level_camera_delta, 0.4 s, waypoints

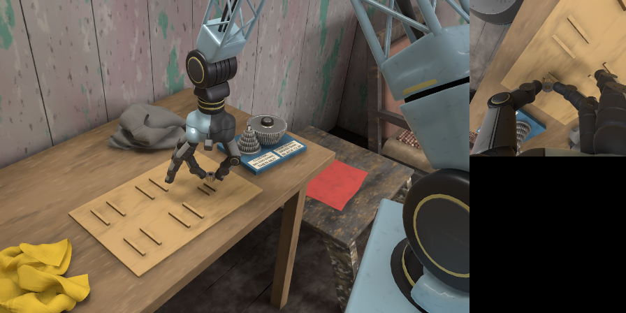R -30 645 861, 1 100 0, -100 1 7, 20, tips 0 -23 175, 30 96 176, 0 20 177, -30 95 176. Camera 1483, 3 57 82, 100 -5 0

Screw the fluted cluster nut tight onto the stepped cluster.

R523477545500449501485t500510496i500500500m500484494r500500500
